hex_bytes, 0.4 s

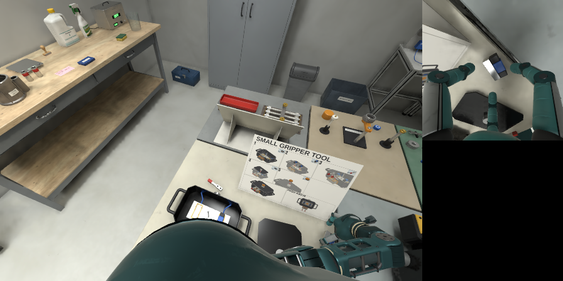R 484 784 130, 0 100 0, -16 0 -99, 75, tips 0 -46 153, 39 23 153, -40 23 153. Base. Head -12 52. Camera 848, 0 79 62, 100 0 0

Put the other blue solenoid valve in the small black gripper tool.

8057FE8AB8008008007D4800800800800800800800800800800800800800800
